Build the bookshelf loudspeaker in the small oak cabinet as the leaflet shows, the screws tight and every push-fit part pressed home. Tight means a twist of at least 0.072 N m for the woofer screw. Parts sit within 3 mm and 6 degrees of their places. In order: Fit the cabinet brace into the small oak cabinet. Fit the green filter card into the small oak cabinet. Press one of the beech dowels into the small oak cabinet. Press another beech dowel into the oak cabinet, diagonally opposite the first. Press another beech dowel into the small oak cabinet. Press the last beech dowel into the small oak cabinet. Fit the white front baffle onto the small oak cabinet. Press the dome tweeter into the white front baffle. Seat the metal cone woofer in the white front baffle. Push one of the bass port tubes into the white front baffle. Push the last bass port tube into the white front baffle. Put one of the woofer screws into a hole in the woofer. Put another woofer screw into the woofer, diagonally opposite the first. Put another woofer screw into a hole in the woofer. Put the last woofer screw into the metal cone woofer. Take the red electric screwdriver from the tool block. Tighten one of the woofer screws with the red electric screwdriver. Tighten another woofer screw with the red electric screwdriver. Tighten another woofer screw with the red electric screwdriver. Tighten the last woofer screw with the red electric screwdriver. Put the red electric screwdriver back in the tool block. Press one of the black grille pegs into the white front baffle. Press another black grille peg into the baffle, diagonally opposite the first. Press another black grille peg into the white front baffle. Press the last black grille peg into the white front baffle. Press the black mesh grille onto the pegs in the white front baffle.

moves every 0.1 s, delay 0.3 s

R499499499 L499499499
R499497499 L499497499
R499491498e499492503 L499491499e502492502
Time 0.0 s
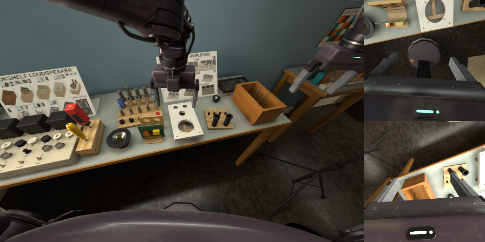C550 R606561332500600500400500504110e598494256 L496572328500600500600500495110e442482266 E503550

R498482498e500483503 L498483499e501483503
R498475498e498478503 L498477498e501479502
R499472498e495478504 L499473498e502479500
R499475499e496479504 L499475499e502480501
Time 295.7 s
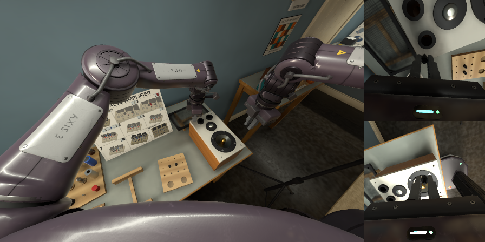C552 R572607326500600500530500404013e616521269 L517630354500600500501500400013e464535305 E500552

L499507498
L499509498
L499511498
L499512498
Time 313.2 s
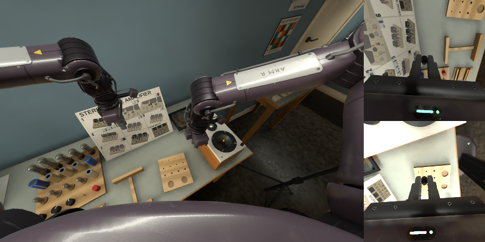C552 R517622313500600500529500404013e583521299 L439607325500600500529500404013e388521274 E500552

R543481515e524495478
R540482514
R531486511
R520491506
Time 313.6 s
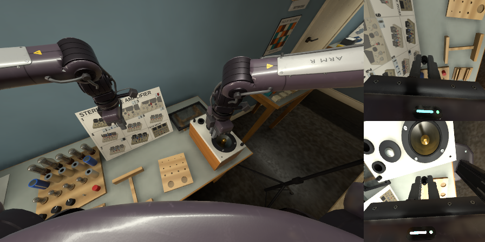C552 R537613321500600500530500404013e599517288 L439607325500600500530500404013e388521274 E500552

R509495502
hold
R500499499
hold
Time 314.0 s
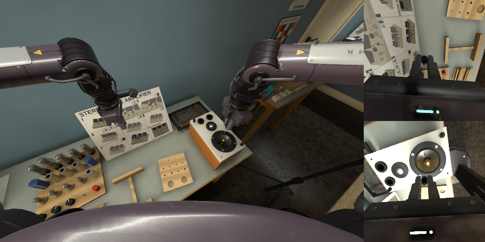C552 R551607326500600500530500404013e606517280 L439607325500600500530500404013e388521274 E500552

hold
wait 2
R499500498
hold
R500500499
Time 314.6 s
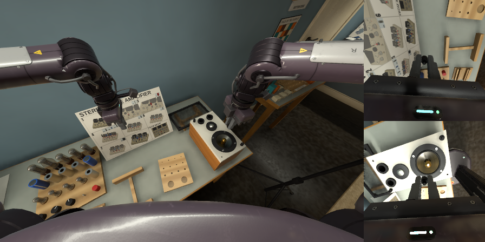C552 R551606326500600500529500404013e606517280 L439607325500600500530500404013e388521274 E500552

hold
hold
B498501495
B493503482
B487506465
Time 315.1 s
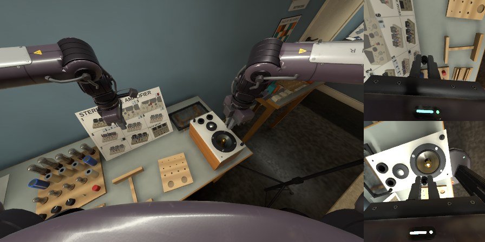C552 R551607326500600500529500404013e606517280 L439607325500600500530500404013e388521274 E500552

B481508450
B478510441
B477511439
B479510444
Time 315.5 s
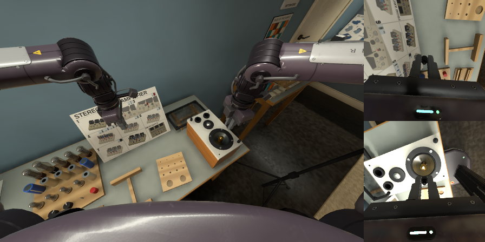C553 R551607325500600499529499404013e607517279 L439607325500600500530500404013e388521273 E500552

B483507455
B489505471
B496502488
hold
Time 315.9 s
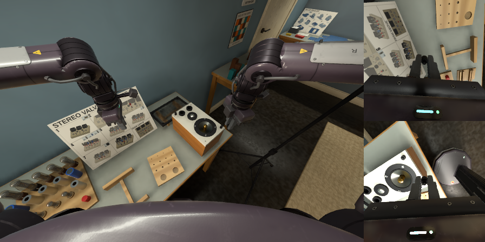C552 R551606326500600500529500404013e606517281 L439606325500600500529500404013e388521275 E500552

hold
hold
hold
hold
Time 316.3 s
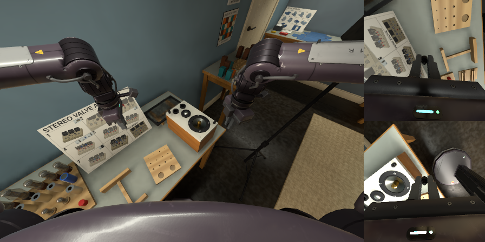C552 R551607327500600500529500404013e606517281 L439607326500600500530500404013e388521275 E500552

hold
hold
hold
hold
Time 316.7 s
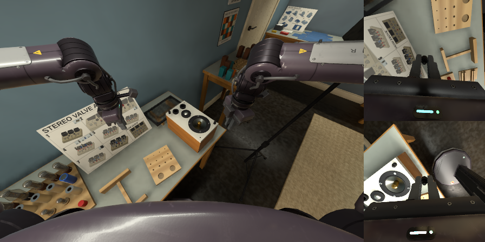C552 R551607326500600500529500404013e606517280 L439607325500600500530500404013e388521274 E500552

R509499498 L508501499500501500500
R519499498 L518502499500502500500
R532499498 L531504499500503500500
R542500499 L541505500500504500500
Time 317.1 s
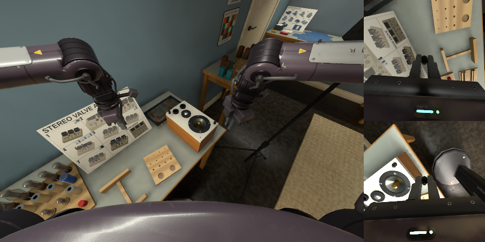C552 R551607326500600500529500404013e606517280 L439607325500600500530500404013e388521274 E500552

R546500499 L547507501500504500500e531494528
R543500498 L548507501500505500500e534495528
R532499498 L548507501501505499500e537499527
R521499498 L547508501501505499500e538501525
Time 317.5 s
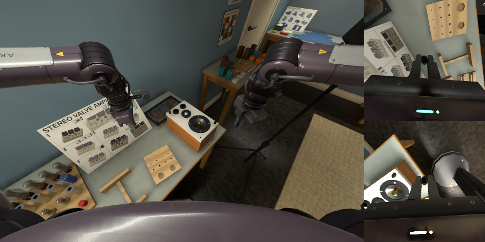C552 R566607326500600500529500404013e616521271 L454609326500600500524500403013e399519285 E500552

R509499498 L546508500500505499500e539502523
R501499499 L547507501500505499500
L547507501500505500500
L548508501500505500500
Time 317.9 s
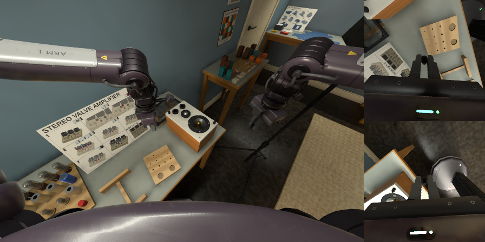C552 R578607326500600500529500404013e619524266 L472612327499600500518500402013e410518293 E500552

L547508500501505499500
L547507500501505499500e545506509
L547507500500505500500e548506506
L546508501500504500500e548509503
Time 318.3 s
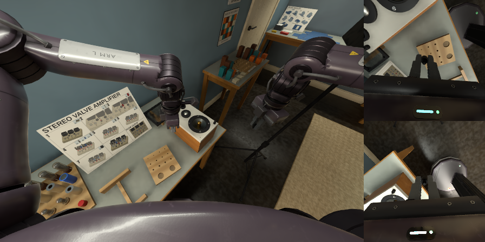C552 R579607326500600500529500404013e620524266 L494616328499600499510499401013e429520302 E500552

L540514501501504499500e542513502
L531519500501504499500
L517519500
L505516499
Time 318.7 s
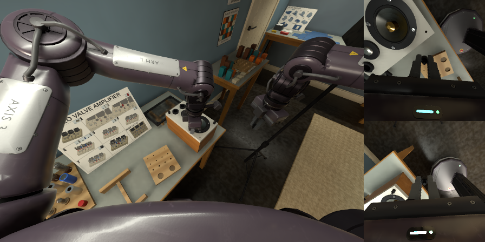C552 R579607326500600500529500404013e619524266 L515620328499600499503499400013e449523304 E500552

L499509499
hold
hold
R500499498
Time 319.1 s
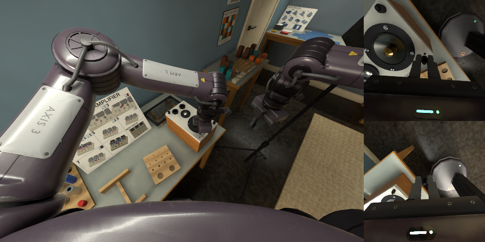C552 R578607326500600500529500404013e619524266 L524628329500600500500500400013e458529305 E500552

hold
hold
L497499499
R497498499 L496499499
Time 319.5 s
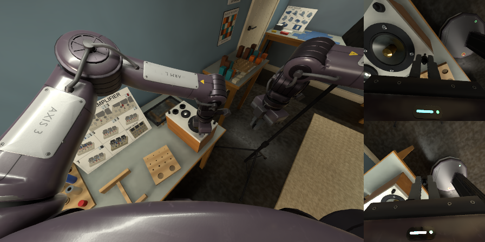C552 R579607325500600500529500404013e619524266 L524629329500600500500500400013e459530305 E500552

hold
hold
hold
L500502497
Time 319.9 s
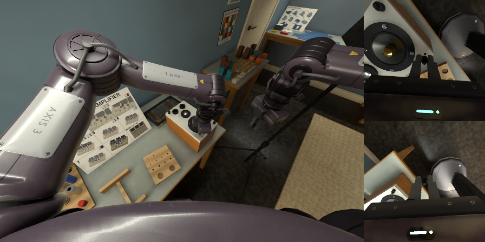C552 R578607326500600500529500404013e619524266 L523629329500600500500500400013e458529305 E500552

L501505497
L500506497
R499499499 L499506499500500500500
L499507499
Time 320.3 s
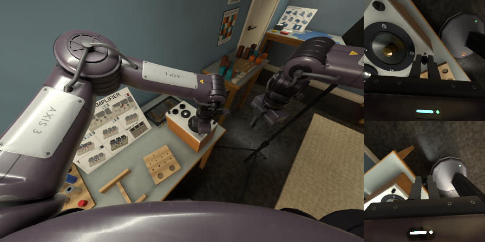C552 R578607325500600500529500404013e619524266 L523629329500600500500500400013e458530305 E500552

L499508498
L499510498
L499512498
hold
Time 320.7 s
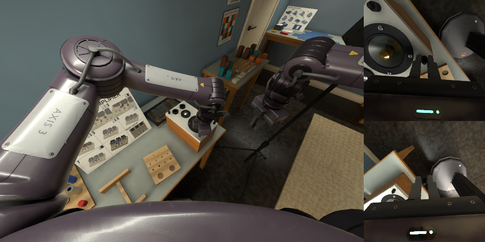C552 R578607326500600500529500404013e619524266 L524632328500600500500500400013e459532306 E500552

L498507498
hold
hold
L498503498
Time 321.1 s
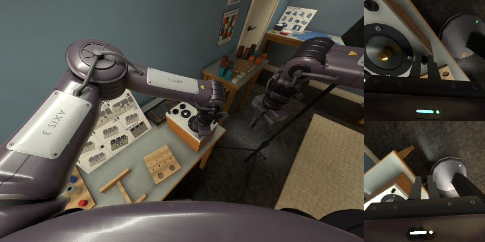C552 R578607326500600500529500404013e619524267 L524634329500600500500500400013e460533307 E500552

L498499498
L498498498
hold
L499498498500500500500
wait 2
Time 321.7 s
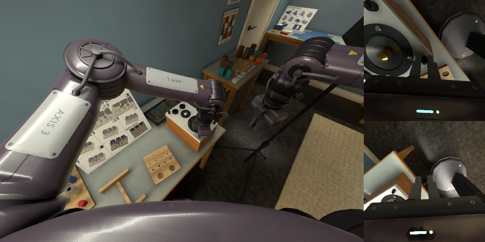C552 R578607326500600500529500404013e619524266 L524634328500600500500500400013e459533306 E500552

L499499499
hold
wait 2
L499499499500500500510
hold
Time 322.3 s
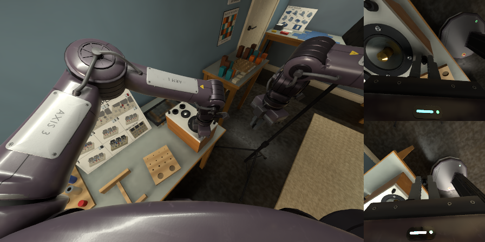C552 R578607325500600500529500404013e619524266 L524634328500600500500500400013e459533306 E500552

hold
hold
hold
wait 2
L498492498
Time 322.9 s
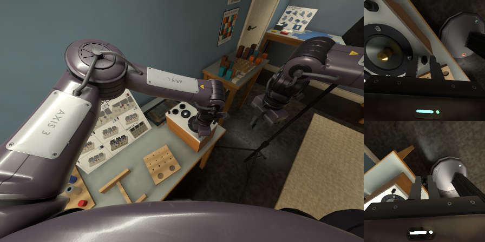C552 R578607326500600500529500404013e619524266 L524634328500600500500500400023e459533306 E500552

L498483498
L494474498
L488467498
L473472498
L457482498e462485498
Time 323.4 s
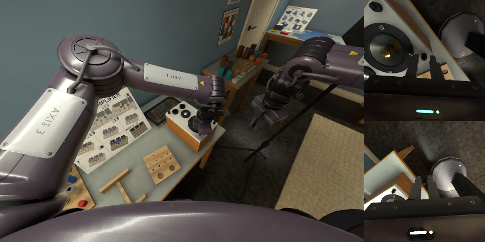C552 R578607325500600500529500404013e619524266 L523629328500600500500500400023e458531306 E500552

L449488498e456487496
L447489497e455491494
L448490496e455492491
L449489496e457493488
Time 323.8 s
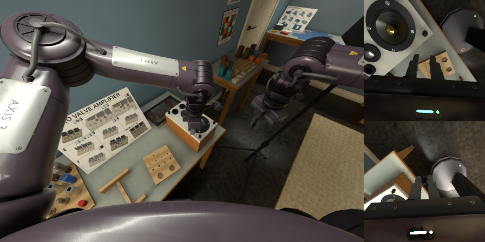C552 R578607326500600500529500404013e619524266 L510618328500600500500500400023e446523305 E500552

L449489497e458495485
L449489497e460495482
L448490497e461496479
L448490497e462497477
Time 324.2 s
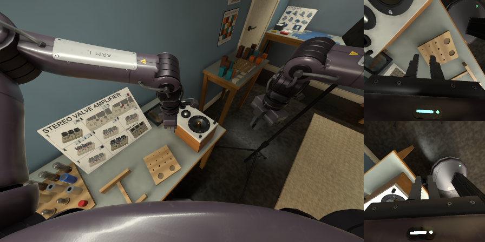C552 R579607326500600500529500404013e620524266 L488614327500600500500500400023e425519300 E500552

L451490497e466499476
L454490497e470501477
L463492497e478502482
L475494498e487501488
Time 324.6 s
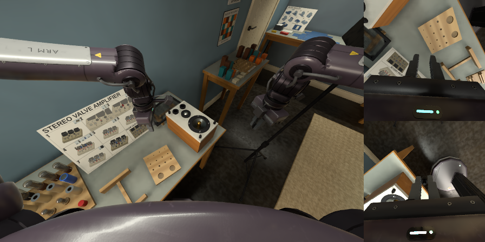C552 R579607326500600500529500404013e620524266 L463609326500600500500500400023e403517287 E500552

L488497499
L496499499
hold
hold
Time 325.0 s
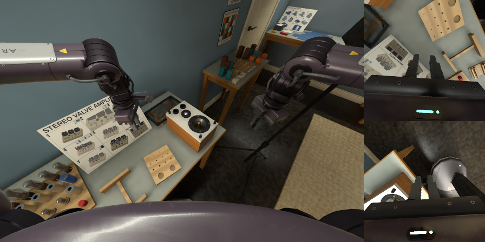C552 R579606326500600500529500404013e620524266 L452606326500600500500500400023e396517281 E500552

hold
hold
B500500502
B501499510
B503499522
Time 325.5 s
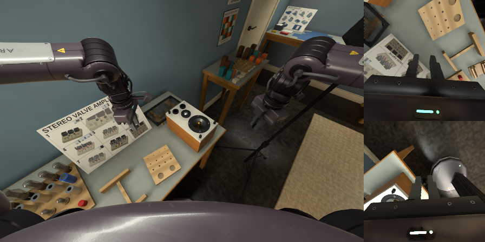C552 R579606326500600500529500404013e620524266 L451606326500600500500500400023e395518281 E500552

B505498535
B507497547
B508497557
B509497565
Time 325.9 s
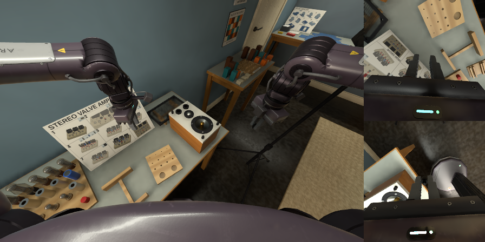C552 R579606326500600500529500404013e620524264 L451606326500600500500500400023e396518283 E500552

B509497570
B509496574
B510496574
B510496573
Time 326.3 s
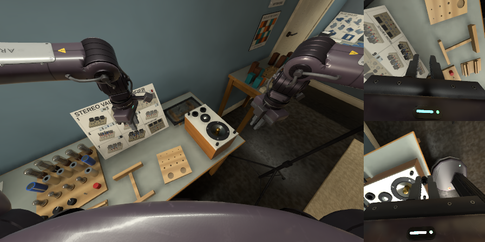C552 R579607326500600500529500404013e621524262 L451606326500600499500499400023e397518283 E500552

B509497569
B508497562
B507497554
B506497544
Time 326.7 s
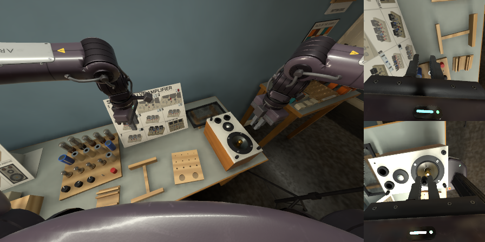C552 R579606326500600500529500404013e620524266 L451606325500600500500500400023e395518281 E500552

B504498532
B502499518
B502499506
B508492501
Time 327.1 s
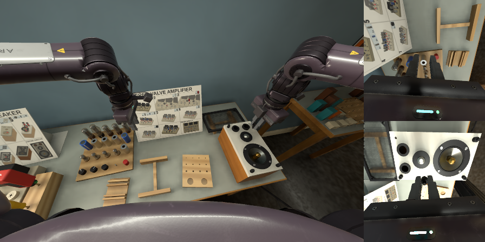C552 R579606325500600500529500404013e621524264 L451606325500600500500500400023e396518282 E500552

B517482499
B527471500
B534463500
B538459500
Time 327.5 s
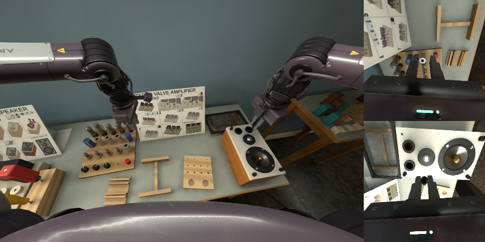C552 R579606326501600500529500404013e620524266 L452606326500600500500500400023e396518282 E500552

B538460499
B535464500
B527471500
B518481500
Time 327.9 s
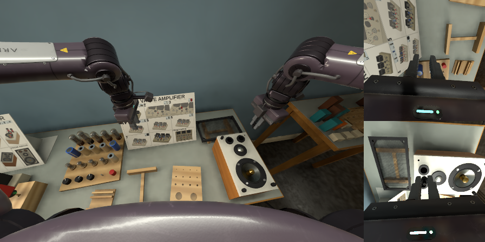C552 R579607326500600499529499404013e617524264 L451606326500600499500499400023e393517279 E500552

B508492500
hold
hold
hold
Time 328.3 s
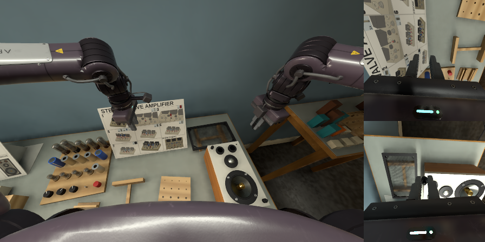C553 R578607325500600500529500404013e618524264 L450606325499600499500499400023e392518278 E500552

hold
hold
hold
hold
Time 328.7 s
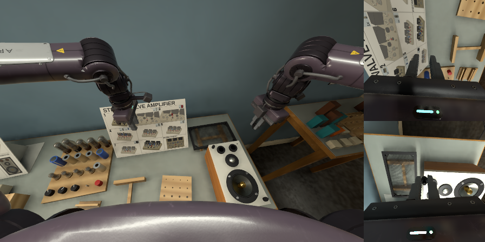C552 R579606326500600500529500404013e621524267 L452606326500600500500500400023e396518281 E500552

hold
hold
R495505496500501500500
R490513493500502500500
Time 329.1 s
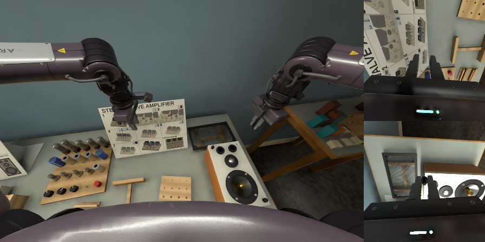C552 R579607325500600500529500404013e619524266 L451606325500600499500499400023e395517281 E500552

R484522488500503500500
R479528485500504500500
R481532486500504500500
R485533489501503500500
